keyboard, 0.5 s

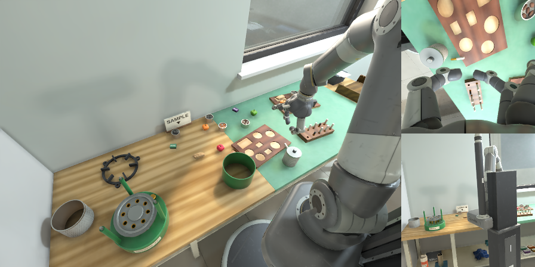R 403 619 629, -1 100 7, -12 -7 99, 22, tips 0 -25 158, 30 124 157, 0 20 160, -30 124 157. Camera 767, -3 72 69, 100 4 0

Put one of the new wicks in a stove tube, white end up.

> d5 f18 s3 i1 e20 x4 thumb 0 1 -1 index 0 1 0 middle 0 1 0 ring 0 1 0
